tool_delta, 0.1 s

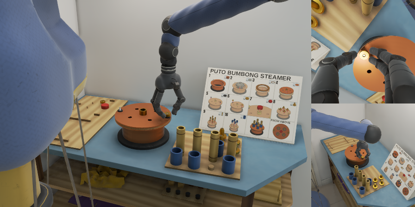R 55 556 1181, 1 100 -1, -94 1 -34, 33, tips 0 -29 177, 15 27 178, -15 28 178. Base. Camera 696, 0 40 92, 100 0 0

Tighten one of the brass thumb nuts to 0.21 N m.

R498500500501500454501t500500500i500500500m500500500 B500500500
